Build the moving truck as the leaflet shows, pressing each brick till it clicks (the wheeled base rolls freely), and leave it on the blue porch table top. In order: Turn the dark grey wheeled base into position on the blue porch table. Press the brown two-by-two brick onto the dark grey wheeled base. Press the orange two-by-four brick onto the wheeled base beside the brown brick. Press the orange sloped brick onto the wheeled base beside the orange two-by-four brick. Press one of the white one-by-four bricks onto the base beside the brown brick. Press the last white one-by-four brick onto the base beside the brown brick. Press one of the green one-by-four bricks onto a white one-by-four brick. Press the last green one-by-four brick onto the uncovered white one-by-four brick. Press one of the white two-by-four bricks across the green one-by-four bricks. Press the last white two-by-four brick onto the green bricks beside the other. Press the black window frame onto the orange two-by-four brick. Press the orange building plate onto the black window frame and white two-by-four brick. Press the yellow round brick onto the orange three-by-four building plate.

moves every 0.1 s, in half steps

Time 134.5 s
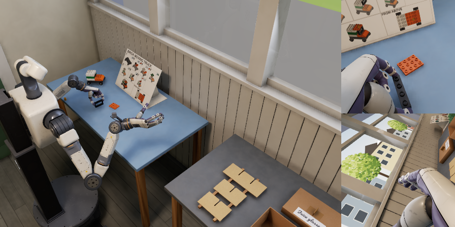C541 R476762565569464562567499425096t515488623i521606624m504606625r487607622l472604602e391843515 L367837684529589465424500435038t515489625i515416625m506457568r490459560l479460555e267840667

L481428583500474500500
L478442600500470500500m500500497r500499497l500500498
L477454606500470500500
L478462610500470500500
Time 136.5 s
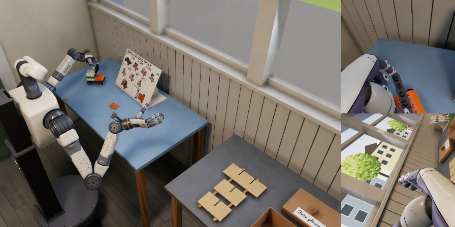C541 R476762565569464562567499425096t515488623i521606624m504606625r487607622l472604602e391843515 L351819766545589496491500400038t515489625i515416625m506455563r490458556l478459551e278819691

hold
L502506498
L504510497500500498500
L504526497
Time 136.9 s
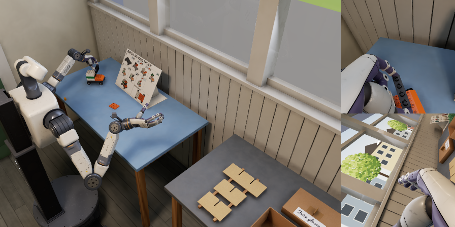C541 R476762565569464562567499425096t515488623i521606624m504606625r487607622l472604602e391843515 L351820766546589496491500400038t515489625i515416625m506455563r490458556l478459551e278820691

L502540500
L500550500
L500550500
L500536500
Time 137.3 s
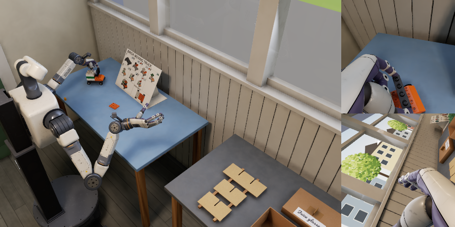C541 R476762565569464562567499425096t515488623i521606624m504606625r487607622l472604602e391843515 L352828766546589495491499400038t515489625i515416625m506455563r490458556l478459551e277823688

L500522500
L498510500
L500510500
L500508500
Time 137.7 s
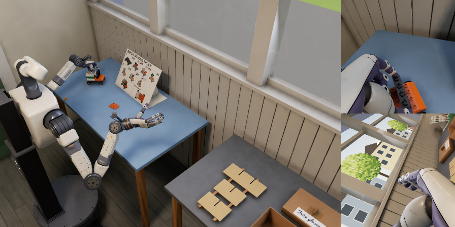C541 R476762565569464562567499425096t515488623i521606624m504606625r487607622l472604602e391843515 L352831766546589495491499400039t515489625i515416625m506455563r490458556l478459551e277825687

L500504500
hold
hold
hold
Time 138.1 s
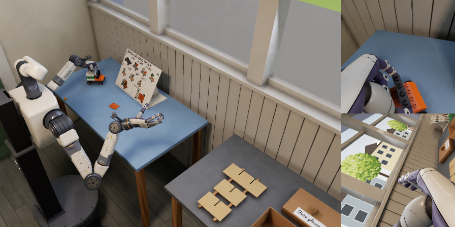C541 R476762565569464562567499425096t515488623i521606624m504606625r487607622l472604602e391843515 L352831766546588496491500400038t515489625i515416625m506455563r490458556l478459551e277825687

L500506500t501475496i502524497m500500501
L500512500t502464491i503536492
L500516500t502463491l500499500
L500520500i504537491m500499500
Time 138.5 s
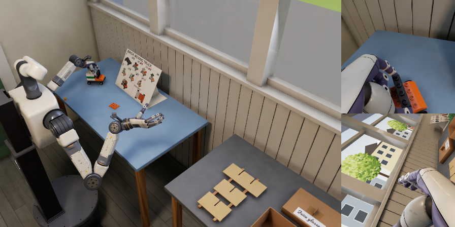C541 R476762565569464562567499425096t515488623i521606624m504606625r487607622l472604602e391843515 L352832766547588496491500400037t516488624i515416625m506455564r490458556l478459551e277825687

L500524502i504538491
L500526502m500500499
L500524502
hold
